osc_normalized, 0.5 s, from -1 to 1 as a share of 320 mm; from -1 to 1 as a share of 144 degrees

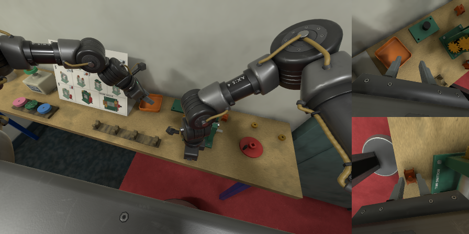R 366 9 897, 0 0 -100, 100 6 0, 33. L 554 237 981, 33 -38 -87, -76 -65 0, 48. Base. Head 12 54. Camera 121 16 1484, 57 12 -81, 21 -98 0

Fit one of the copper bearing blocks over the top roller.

[0.000, 0.000, -0.001, 0.000, 0.000, 0.000, 1.00, 0.000, 0.000, 0.000, 0.000, 0.000, 0.000, 0.13, 0.000, 0.000, 0.000, 0.000, 0.000]
